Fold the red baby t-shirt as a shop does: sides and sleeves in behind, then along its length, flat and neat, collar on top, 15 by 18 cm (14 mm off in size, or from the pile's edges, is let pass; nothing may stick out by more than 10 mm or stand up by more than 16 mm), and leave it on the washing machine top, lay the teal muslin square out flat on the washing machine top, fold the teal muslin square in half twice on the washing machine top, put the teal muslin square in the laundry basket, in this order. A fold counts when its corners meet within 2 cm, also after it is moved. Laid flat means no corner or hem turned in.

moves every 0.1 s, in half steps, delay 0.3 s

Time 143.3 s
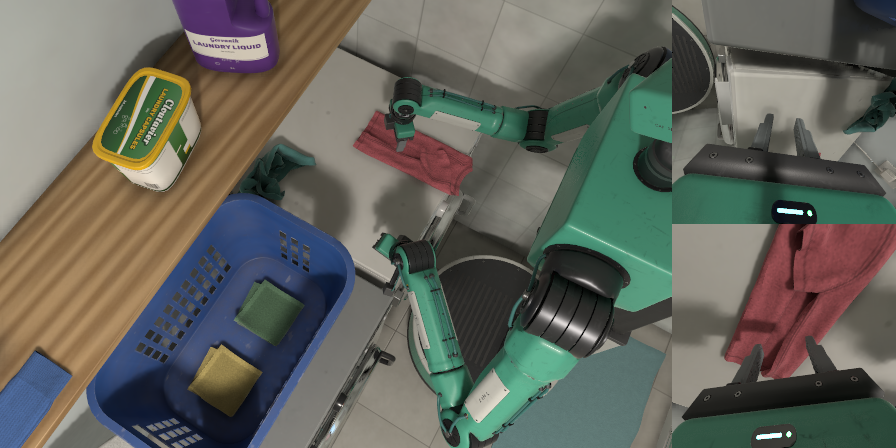C569 R539838443496600503519503402062e631807431 L528838359474589538422457546031e568803250

hold
hold
Re495502488
R500498498e491508469
Re486510455
hold
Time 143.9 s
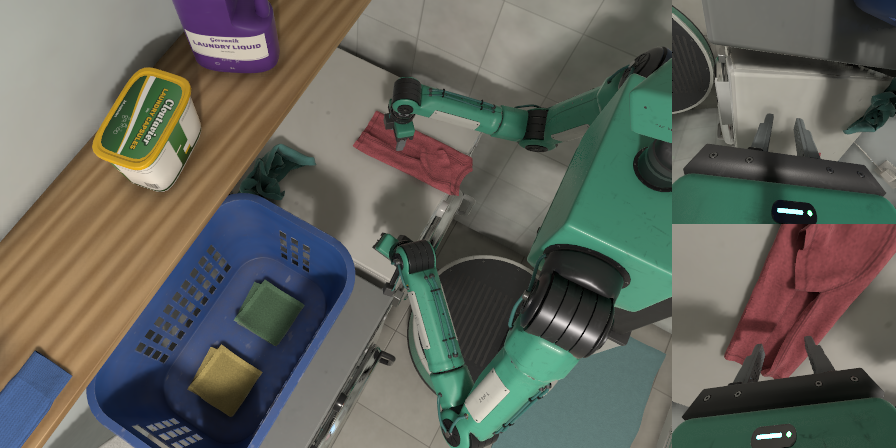C569 R539838443496600503519503402059e630807430 L528838359474589538422457546031e568803250

Re495504484
hold
hold
hold
hold
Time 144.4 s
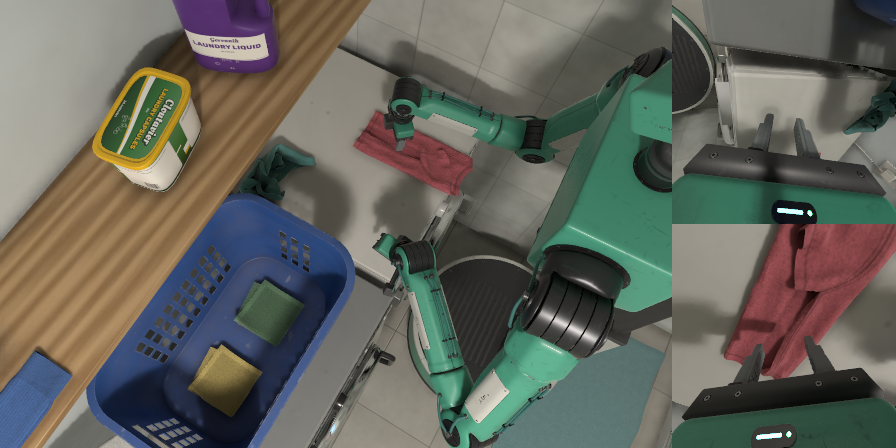C569 R538838443496600503519503402059e628809423 L528838359474589538422457546031e568804250

Re497500492
Re490504471
R502500498e484506451
Re481506442
Re483502458
hold
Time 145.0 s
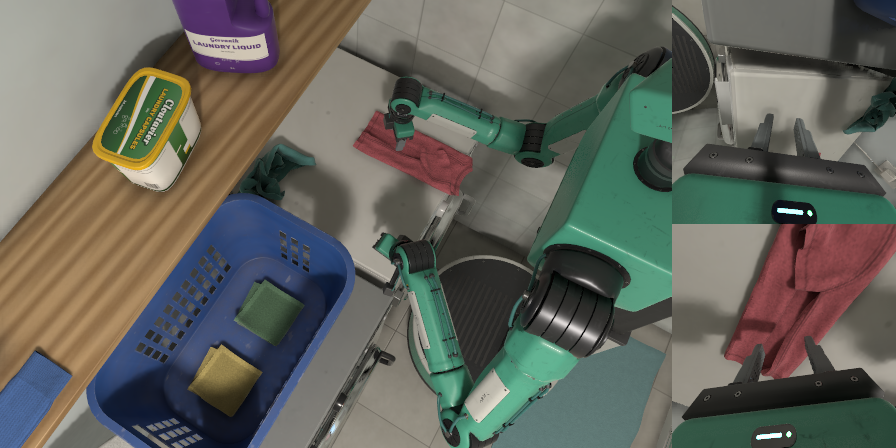C569 R538838443496600502519503402059e627810418 L528838359474589538422457546031e568803250

hold
hold
R496498506500492500500
R487496513500486500495
R482494521500482500500
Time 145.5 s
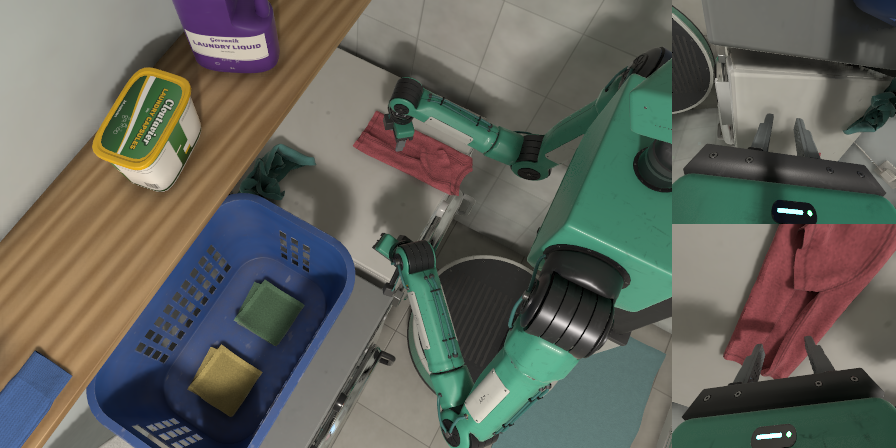C569 R538838443496600503519503402059e625810412 L528838359474589538422457546031e568803250

R480494522500478500496
R480496524500474498500
R478494524500472500496
R478496526500472500500
R482496527500470500496
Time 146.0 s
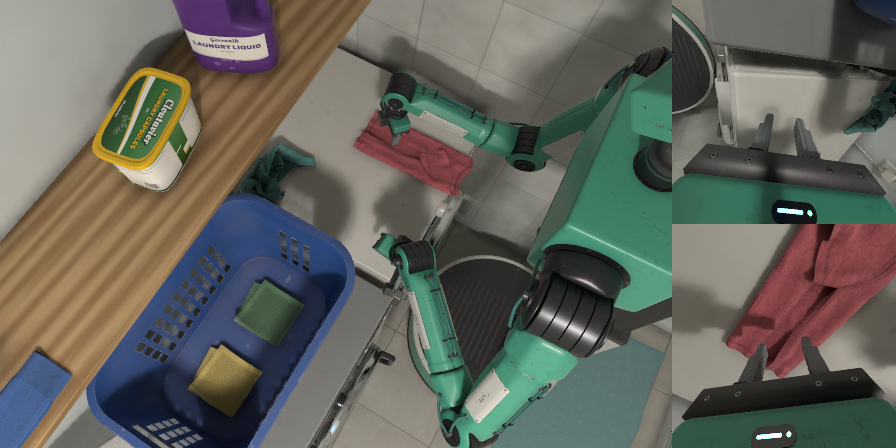C569 R533837448497600502536503407050e621807420 L528838359474589538422457546031e568803250

R484498525500468498500
R486498523500468498497
R486498521500470498500
R490500521500470500497
R490502521498470500500
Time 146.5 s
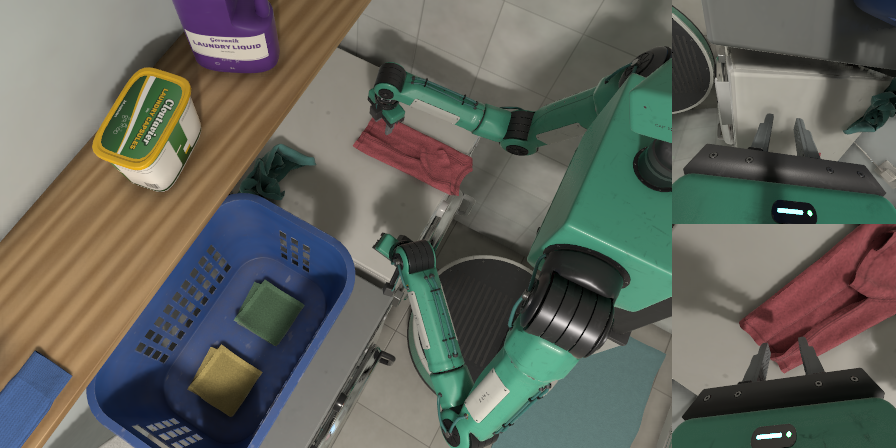C569 R528837454498600502560503420039e617803429 L528838359474589538422457546031e568803250

R494502520498472498500
R495500518500474498500
R497502514500476498496
R499502510498480498500
R501502508498484500500
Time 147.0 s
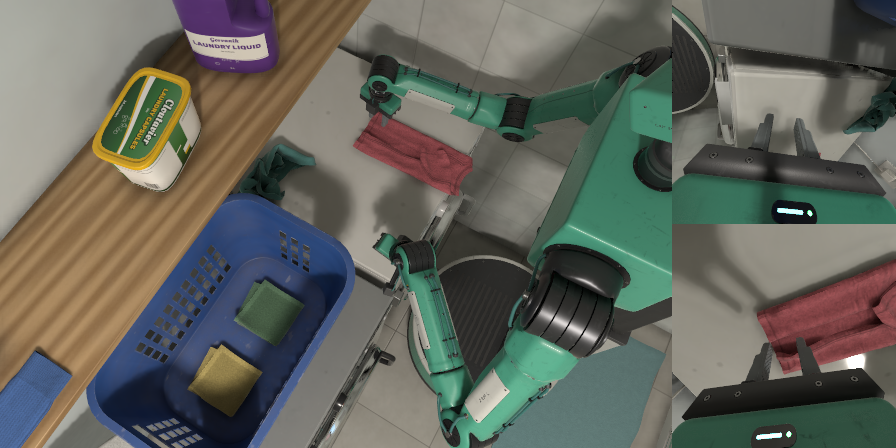C569 R525838459499600501579501439036e615800436 L528838359474589538422457546031e568803250

R501502506500490500500
hold
hold
hold
Re493504485
